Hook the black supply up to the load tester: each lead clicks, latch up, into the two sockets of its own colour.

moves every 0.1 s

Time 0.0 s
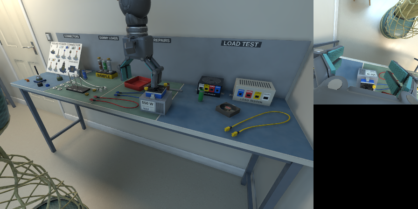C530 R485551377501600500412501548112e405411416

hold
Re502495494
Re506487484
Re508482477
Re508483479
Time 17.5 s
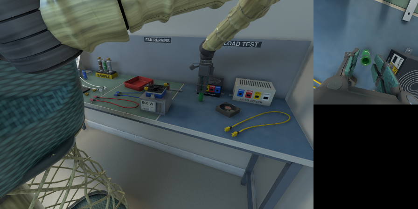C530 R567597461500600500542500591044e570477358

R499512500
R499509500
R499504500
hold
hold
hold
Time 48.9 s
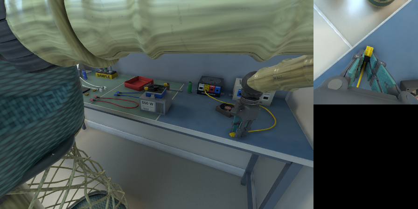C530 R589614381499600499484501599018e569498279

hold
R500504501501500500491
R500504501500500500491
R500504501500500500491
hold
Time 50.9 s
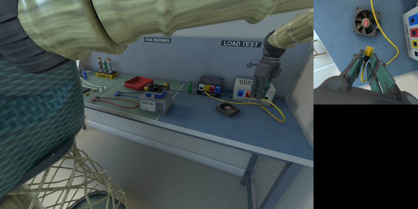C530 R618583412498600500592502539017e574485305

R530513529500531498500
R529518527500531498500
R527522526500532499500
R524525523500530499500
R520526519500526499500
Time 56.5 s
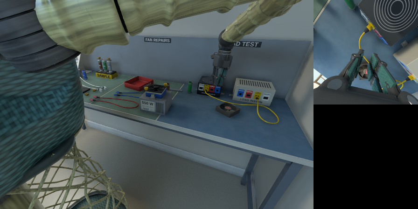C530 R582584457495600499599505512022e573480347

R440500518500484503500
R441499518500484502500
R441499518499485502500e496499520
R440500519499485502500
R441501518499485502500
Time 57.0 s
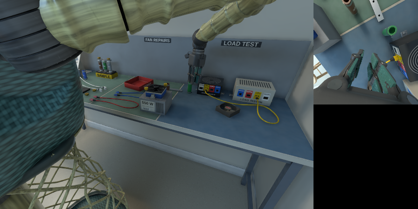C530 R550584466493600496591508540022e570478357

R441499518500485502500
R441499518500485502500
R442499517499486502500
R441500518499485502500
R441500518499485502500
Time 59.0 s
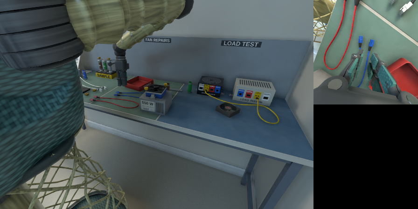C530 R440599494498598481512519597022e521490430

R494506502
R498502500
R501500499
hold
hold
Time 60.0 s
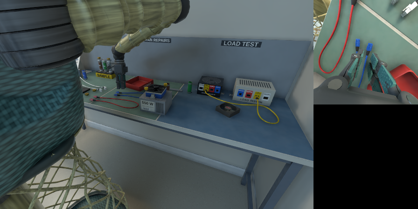C530 R437605495498598480510520597022e518494433

R495517501
R497515499
R499511499500500500500
R500508499
R500506499
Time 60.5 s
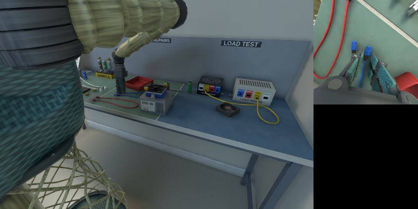C530 R436612494497598479509521597022e517499434

R500504498
R500502499
hold
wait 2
R499500500500500500490
hold
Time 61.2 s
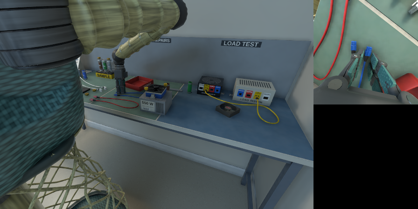C530 R436613494497598480509521597022e517500434

hold
hold
R500500499503500499500
R500500499508500498500
R500499498512500498500
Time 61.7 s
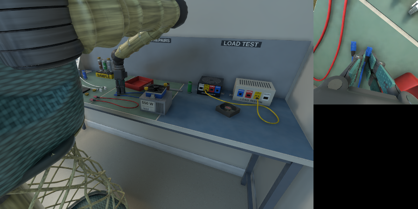C530 R436613494499599485510515598014e517498434

R500499498514500498500
R500500498511500499500
R499503499
R500505500
R500506501
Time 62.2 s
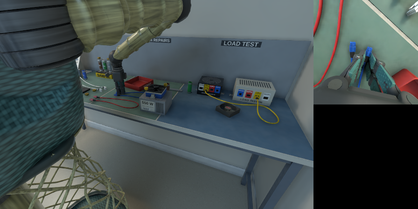C530 R436614493500600500510500600014e519494432

R500506501
hold
hold
hold
R501504500500500500493
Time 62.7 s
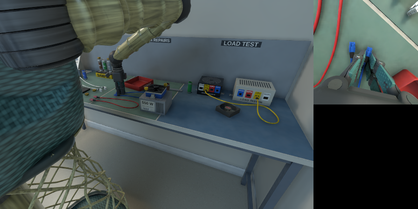C530 R436614493500600500510500600014e519494432

R501504500500500500493
R500504500500500500493
hold
R500498501
R501488501
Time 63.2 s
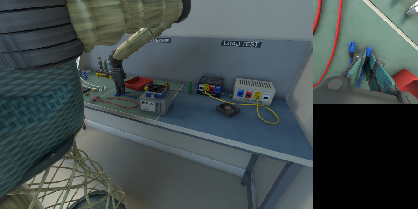C530 R436613493499600500510500600013e519494432

R503475502500506500500
R507465503500514500500
R513463504499522500500
R517466507499528500500
R521471507500532500500
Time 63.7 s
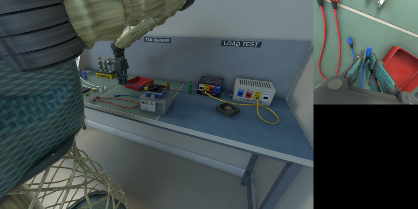C530 R442596496499600500545500589013e523483428

R526475504500533500500
R532480501500532500500
R537484500499532500500
R541487498499532500500
R544490496500532499500
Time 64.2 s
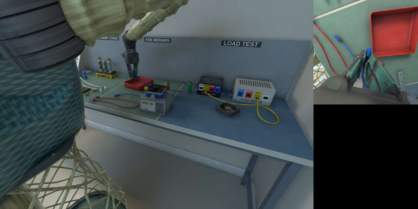C530 R462586497499600500588501547013e532474418

R547491493500532499500
R551492490500531500500
R554494486500529500500
R555496482499526499500e525496466
R553498479499522499500e524497465
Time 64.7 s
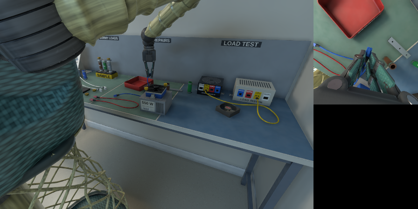C530 R491583491500600500600500494013e545469402

R552499477500519500500e522495464
R552499475500517500500e522495461
R551499475500514500500
R551501475500512500500
R552502476499510499500
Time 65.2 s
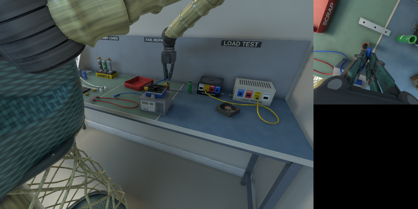C530 R520583478499600500594501466013e558468382

R553503476499508499500
R552503477500507500500
R552504477500505500500
R553504477
R553505479500501499500
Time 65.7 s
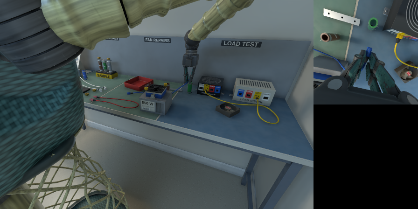C530 R549585467499600500591501458013e566471363

R552508480
R552511480
R551516481
R547520483
R539522487
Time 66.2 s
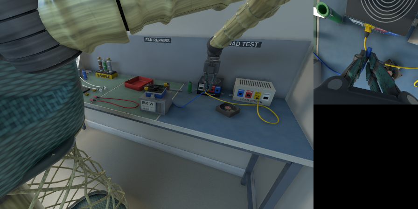C530 R577593458499600500590501457013e571478352

R530521490
R520518494
R514514497
R510511498
R506507499
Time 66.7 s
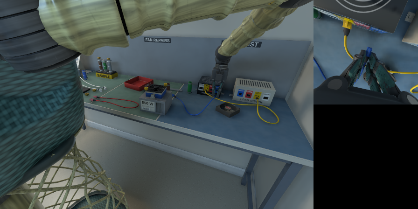C530 R587602455500600500590500457013e572484352

hold
hold
R499499500
hold
R502501505
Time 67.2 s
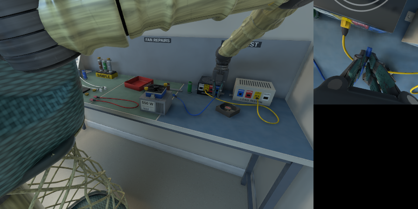C530 R587603455500600500590500457013e573485352

R506503513
R508503518
R508502517
R506501513
R505500509
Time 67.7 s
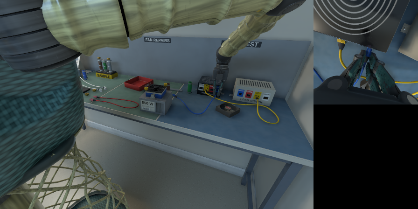C530 R591604463500600500590500457013e571488359

R504499508
R503499508
R502500506
R501500505
hold
hold
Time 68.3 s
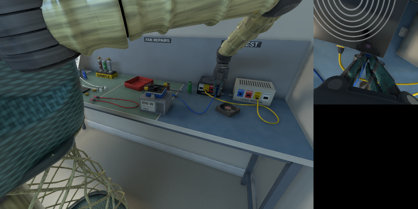C530 R592604465500600500590500457013e570489362

R502500506
R503500509
R504499510
R503499509
hold
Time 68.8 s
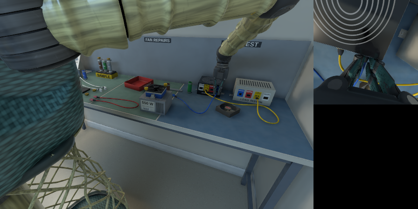C530 R593604467499600498590500457013e570490364

R503500508
R501500505
R499500501
R499500501
R499500501
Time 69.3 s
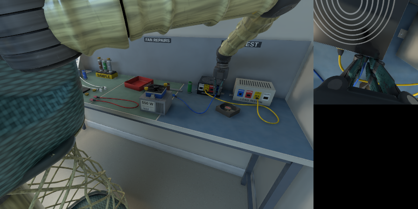C530 R593604467500600499590500457013e570489363

R499500501
hold
R499500501501500500510
R499500501500500500505
hold
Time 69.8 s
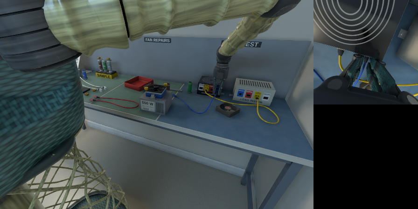C530 R592604467500600499590500457018e570489363

hold
R499498499
R498489498501499500500
R495479497501497500500
R483473499500491500500
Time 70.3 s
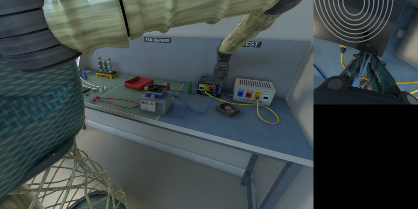C530 R592600466500600500591500459018e571487361

R468473503500483500500
R456475507500477500500
R450478508499473500500
R447484509499472500500
R444492509500472501500
